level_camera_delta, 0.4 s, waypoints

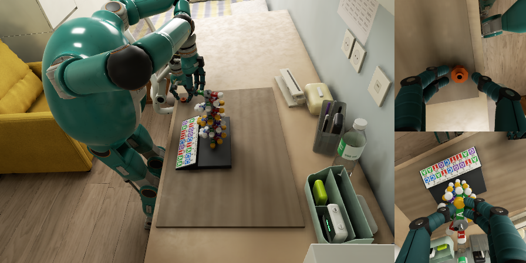R -71 556 786, 7 100 3, 37 -5 93, 10, tips 0 -15 145, 12 13 147, -12 12 146. L -175 806 1080, 0 100 0, -95 0 31, 39, tips 0 29 146, 12 -28 147, -12 -28 147. Base. Camera 1588, -9 69 71, 99 13 0

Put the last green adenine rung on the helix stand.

R500504499500499500490t500509497i500490496m500494498 L500500500500500500494t500495500i500505500m500505500 B500500500
